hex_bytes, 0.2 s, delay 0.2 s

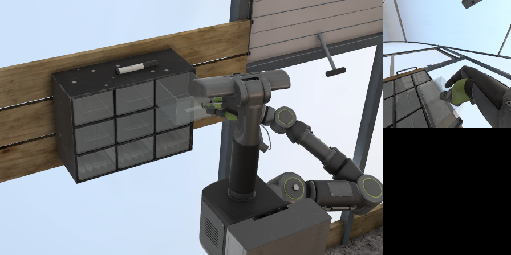R 82 934 1563, -85 35 39, -48 -82 -31, 6, tips 17 37 114, 18 69 113, 6 50 63, -12 46 57, -26 44 52. Camera 2187, 2 54 84, 100 -4 0

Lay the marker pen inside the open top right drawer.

80E8007F680780D809D3380080080080080080080080181180180181B8017F0821
